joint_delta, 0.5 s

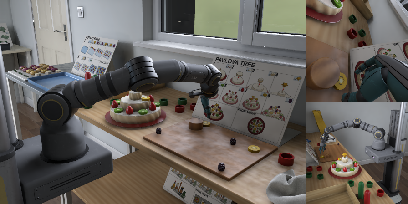R joints 47 66 58 61 -24 48 -65, 639 -105 69, 13 -11 -99, 64 77 0, 32, tips 13 9 104, 13 71 105, 6 37 62. Torso joints 468. Base. Camera -300 -832 515, 63 71 -32, 75 -66 -1

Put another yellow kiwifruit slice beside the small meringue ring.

R492517489505495475497501t500500500i500500500m500500500 B500500500
